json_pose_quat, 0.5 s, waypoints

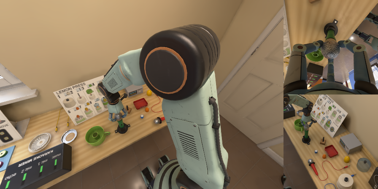R 404 152 192, 0 1 -100, -100 5 0, 44, tips 0 -30 146, 24 15 146, -26 15 146. Base. Camera 45 172 734, 61 -33 -72, -47 -88 0
{"arm": {"position": [0.404, 0.152, 0.192], "rotation": [0.001, -0.689, 0.724, 0.002], "gripper": 0.044, "thumb": [0.000, -0.030, 0.146], "index": [0.024, 0.015, 0.146], "middle": [-0.026, 0.015, 0.146]}, "base": [0.000, 0.000, 0.000]}

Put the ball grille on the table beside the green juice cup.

{"arm": {"position": [0.404, 0.152, 0.207], "rotation": [0.003, -0.757, 0.653, -0.001], "gripper": 0.029, "thumb": [0.000, -0.003, 0.133], "index": [-0.007, -0.006, 0.126], "middle": [0.008, -0.003, 0.125]}}
